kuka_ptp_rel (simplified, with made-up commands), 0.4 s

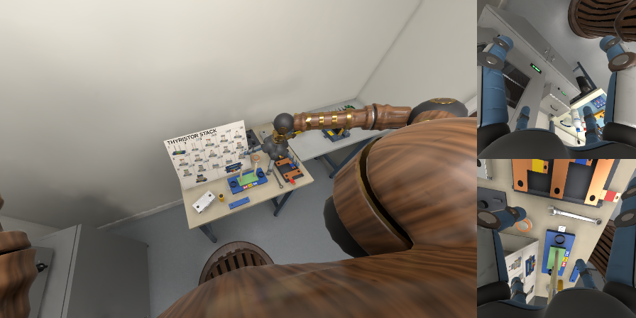R joints 77 87 -115 128 68 -71 -89, 496 -378 129, 6 -1 -100, -81 58 -5, 145, tips 0 -85 179, 142 0 161, 0 79 179, -142 0 161. L joints 7 110 59 143 -126 -91 -66, 128 525 515, 0 0 -100, 0 -100 0, 195, tips 0 110 179, 110 0 179, 0 -110 179, -110 0 179. Torso joints 476. Base. Head -22 55. Camera 102 -28 850, 53 -22 -82, -38 -93 0

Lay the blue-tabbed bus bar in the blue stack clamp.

R: PTP_REL {A1 2.45, A2 1.08, A3 -1.74, A4 -6.31, A5 3.53, A6 3.44, A7 -14.62}
R: GRIP(115.0)
R: SET_thumb({thumb_x 0.0, thumb_y 10.5, thumb_z -0.1})
R: SET_middle({middle_x 0.0, middle_y -15.8, middle_z -0.1})
